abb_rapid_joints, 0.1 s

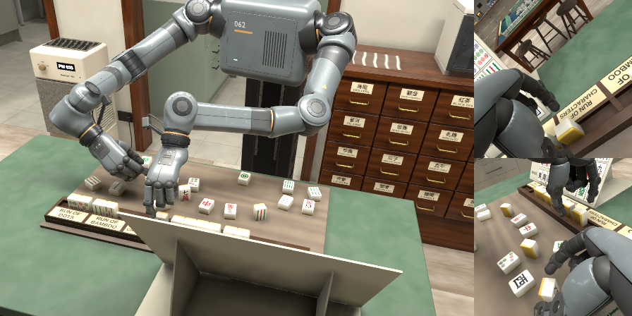R joints 38 44 -25 80 101 -85 -5, 561 -159 73, -59 40 -70, 66 73 -15, 22, tips 17 20 123, 26 72 125, 6 44 73, -13 40 65. L joints 56 12 -52 74 14 -83 65, 682 -25 83, 4 6 -100, -99 -13 -4, 33, tips 17 -12 123, 27 -81 125, 6 -43 74, -13 -40 65. Torso joints 614. Base. Camera 1302 377 675, -79 -29 -53, -37 93 5
T_ROB_R: MoveAbsJ [38.4,43.7,-25.4,79.8,101.2,-84.6,-4.8], vmax, fine, tool0;
T_ROB_R: g_MoveTo 22.3;
T_ROB_R: Set_thumb [17.3,19.5,123.4];
T_ROB_R: Set_index [25.8,72.2,124.9];
T_ROB_R: Set_middle [5.6,44.3,73.2];
T_ROB_R: Set_ring [-13.1,40.2,65.2];
T_ROB_L: MoveAbsJ [55.9,12.2,-51.8,73.6,14.2,-83.4,65.4], vmax, fine, tool0;
T_ROB_L: g_MoveTo 33.4;
T_ROB_L: Set_thumb [17.2,-12.1,123.3];
T_ROB_L: Set_index [26.6,-80.8,125.3];
T_ROB_L: Set_middle [5.6,-43.3,73.8];
T_ROB_L: Set_ring [-13.1,-40.2,65.4];
Set_torso [613.8];
Set_base [0.0,0.0,0.0];

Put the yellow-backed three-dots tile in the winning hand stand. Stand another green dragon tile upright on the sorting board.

T_ROB_R: MoveAbsJ [40.6,43.9,-25.8,75.7,103.0,-91.2,-12.3], vmax, fine, tool0;
T_ROB_R: g_MoveTo 22.1;
T_ROB_R: Set_thumb [17.4,19.5,123.4];
T_ROB_R: Set_index [26.3,72.3,124.9];
T_ROB_R: Set_middle [5.6,44.4,73.9];
T_ROB_R: Set_ring [-13.3,40.0,66.8];
T_ROB_L: MoveAbsJ [55.6,13.9,-54.1,77.3,15.2,-82.1,59.1], vmax, fine, tool0;
T_ROB_L: g_MoveTo 33.9;
T_ROB_L: Set_thumb [17.3,-11.6,123.2];
T_ROB_L: Set_index [27.3,-81.0,125.3];
T_ROB_L: Set_middle [5.6,-43.5,74.5];
T_ROB_L: Set_ring [-13.3,-40.3,65.9];
